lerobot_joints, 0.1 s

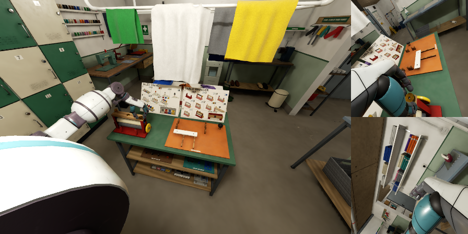R joints -28 20 50 136 53 -12 87, 396 -562 412, 91 39 15, 39 -92 4, 119, tips 21 -14 152, 30 130 154, 6 130 155. L joints 3 63 23 87 91 -76 -52, 522 683 197, -1 0 -100, -78 62 1, 28, tips 23 -33 153, 30 -82 155, 5 -82 154. Torso joints 540. Base. Head 37 39. Camera 133 52 750, 62 47 -63, 61 -79 0
{"right_j1.pos": -28.5, "right_j2.pos": 20.0, "right_j3.pos": 49.7, "right_j4.pos": 135.8, "right_j5.pos": 52.7, "right_j6.pos": -11.7, "right_j7.pos": 86.9, "right_grip.pos": 100, "right_thumb_x.pos": 21.3, "right_thumb_y.pos": -13.6, "right_thumb_z.pos": 151.9, "right_index_x.pos": 29.9, "right_index_y.pos": 129.6, "right_index_z.pos": 153.6, "right_middle_x.pos": 5.8, "right_middle_y.pos": 130.2, "right_middle_z.pos": 154.5, "left_j1.pos": 3.4, "left_j2.pos": 63.0, "left_j3.pos": 22.8, "left_j4.pos": 87.4, "left_j5.pos": 91.2, "left_j6.pos": -76.1, "left_j7.pos": -52.2, "left_grip.pos": 24, "left_thumb_x.pos": 22.5, "left_thumb_y.pos": -33.5, "left_thumb_z.pos": 152.8, "left_index_x.pos": 30.1, "left_index_y.pos": -82.3, "left_index_z.pos": 154.5, "left_middle_x.pos": 5.4, "left_middle_y.pos": -82.3, "left_middle_z.pos": 154.1, "t1.pos": 539.9, "forward.pos": 0.0, "left.pos": 0.0, "turn_left.pos": 0.0, "pan.pos": 37.4, "tilt.pos": 38.9}

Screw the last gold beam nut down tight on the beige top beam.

{"right_j1.pos": -28.5, "right_j2.pos": 19.9, "right_j3.pos": 49.6, "right_j4.pos": 135.7, "right_j5.pos": 52.6, "right_j6.pos": -11.7, "right_j7.pos": 86.9, "right_grip.pos": 100, "right_thumb_x.pos": 21.2, "right_thumb_y.pos": -13.5, "right_thumb_z.pos": 151.9, "right_index_x.pos": 30.0, "right_index_y.pos": 129.5, "right_index_z.pos": 153.6, "right_middle_x.pos": 5.7, "right_middle_y.pos": 130.2, "right_middle_z.pos": 154.5, "left_j1.pos": 2.1, "left_j2.pos": 62.3, "left_j3.pos": 24.2, "left_j4.pos": 88.6, "left_j5.pos": 89.6, "left_j6.pos": -74.9, "left_j7.pos": -49.8, "left_grip.pos": 26, "left_thumb_x.pos": 21.5, "left_thumb_y.pos": -31.8, "left_thumb_z.pos": 152.8, "left_index_x.pos": 30.0, "left_index_y.pos": -82.7, "left_index_z.pos": 154.5, "left_middle_x.pos": 5.4, "left_middle_y.pos": -83.4, "left_middle_z.pos": 154.0, "t1.pos": 540.1, "forward.pos": 0.0, "left.pos": -0.1, "turn_left.pos": 0.0, "pan.pos": 37.3, "tilt.pos": 38.9}
